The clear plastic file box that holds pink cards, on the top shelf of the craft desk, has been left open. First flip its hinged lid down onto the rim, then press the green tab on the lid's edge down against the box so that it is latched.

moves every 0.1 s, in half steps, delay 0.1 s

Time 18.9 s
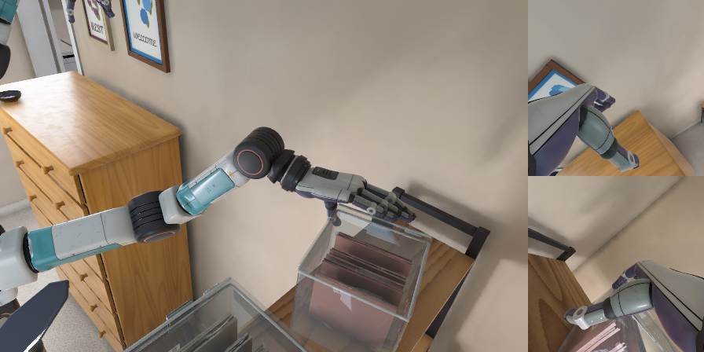C534 R544606369548581466580444479093t562493615i520577623m504629614r485626608l467612591e443635406 L379558532501600500429501430093t515510622i521397619m504395623r487394619l472399598e324576486

R499484524t453497508i501533494m500476509r502483510l504492506
R490468540t463498504i502525494l503494504
R475450547t485498500i501507498r501494503l501497502
R457434548t495499499i500498501l501498501
R441428546i500496502
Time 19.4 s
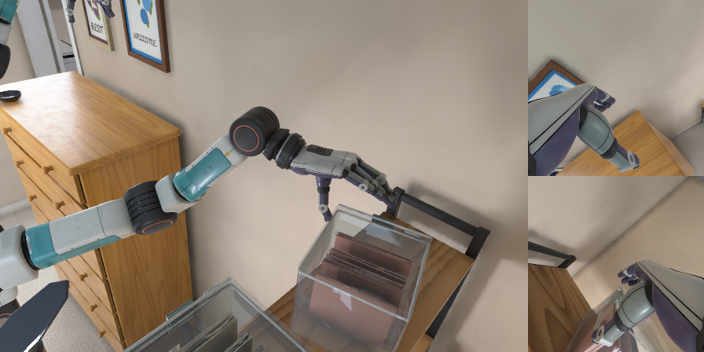C534 R541597377548581466580444478093t516490622i521607618m504605623r487608619l471603598e441630408 L379558532501600500429501430093t515510622i521397619m504395623r487394619l472399598e324576486

R424436538t499500500
R412452532
R407464531e479508545
R409466529e487510530 Le499500502
R423472523e496510512
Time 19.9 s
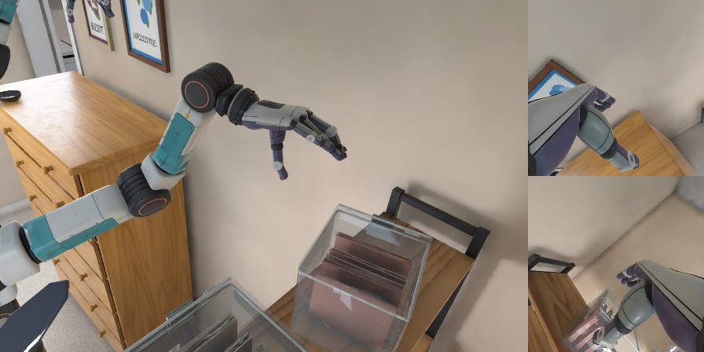C534 R516582388549581466579443479093t515490622i521604619m504605623r488605620l472602598e435627420 L378558532501600500429501430093t515510622i521397619m504395623r487394619l472399598e324576486

R444480516e498504506
R468490506
R489496502
hold
hold
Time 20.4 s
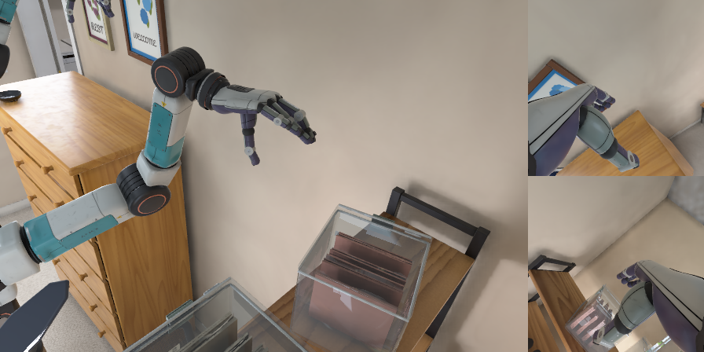C534 R508579390548581466580444479093t515490622i521604619m504605623r488605620l472602598e434627422 L378558532501600500429501430093t515510622i521397619m504395623r487394619l472399598e324576487

R498498499
hold
hold
hold
hold
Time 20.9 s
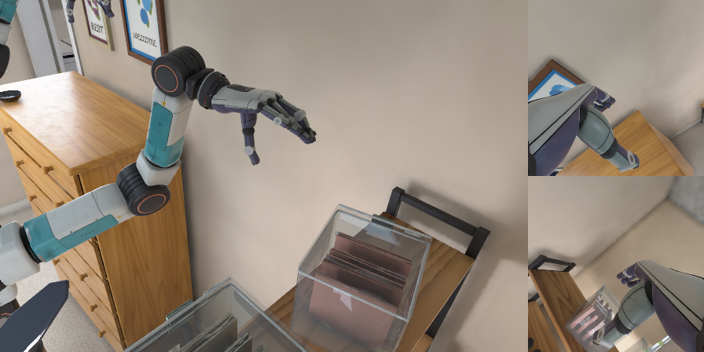C534 R508579390548581466580444478093t515490622i521604619m504605623r488605620l472602598e434627421 L378558532501600500429501430093t515510622i521397619m504395623r487394619l472399598e324576487

hold
R498500499
hold
hold
hold
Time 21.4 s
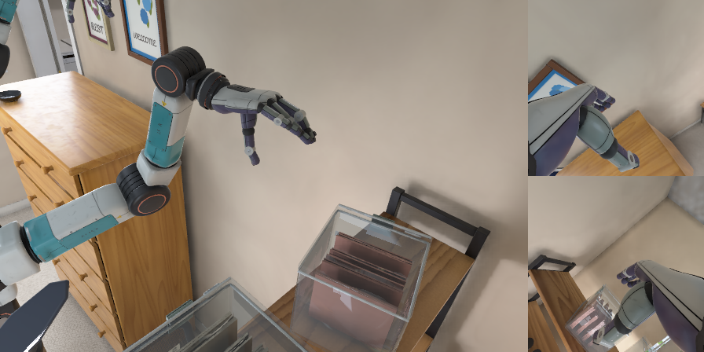C534 R508579390548581466580444479093t515490622i521604619m504605623r488605620l472602598e434627422 L378558532501600500429501430093t515510622i521397619m504395623r487394619l472399598e324576487

done
